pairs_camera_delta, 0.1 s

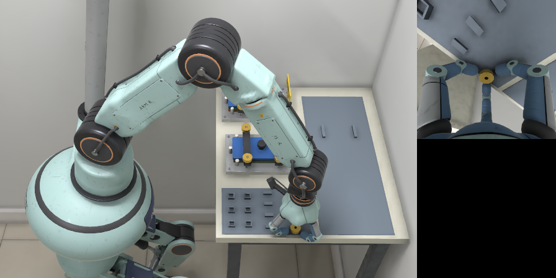R 216 228 1385, 1 64 77, 97 -20 16, 35, tips 0 -25 132, 22 13 133, -22 13 133. Base. Camera 1209, -1 -64 -77

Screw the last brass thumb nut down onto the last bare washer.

position x=+0 y=+0 z=+0 grip=-2 thumb thumb_x=+0 thumb_y=+3 thumb_z=+1 index index_x=-2 index_y=-1 index_z=+0 middle middle_x=+2 middle_y=-1 middle_z=+0 | base forward=+0 left=+0 turn_left=+0.0
